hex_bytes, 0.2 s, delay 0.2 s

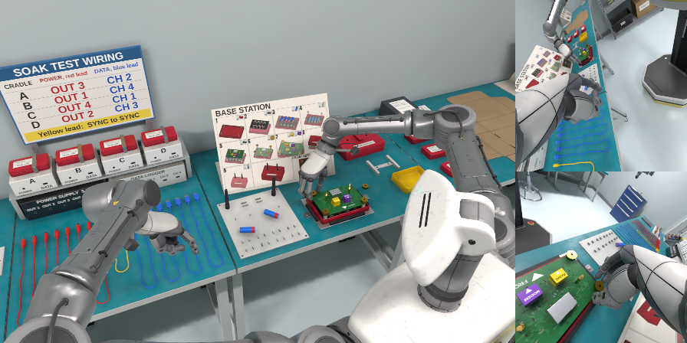R 175 945 1006, 2 100 0, -76 2 -65, 28, tips 15 28 135, 26 73 136, 7 72 136, -11 45 68. L -224 767 598, -12 99 -8, -80 -14 -59, 0, tips 27 -85 102, 31 -119 131, 6 -44 70, -11 -41 63. Base. Camera 998, -1 65 76, 100 1 0

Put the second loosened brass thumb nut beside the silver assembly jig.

7FC7FE7F57FC806AC1BE7800800800800800800800800800800800800800800800800800800FFF800800800800800800800800800800800800800800800
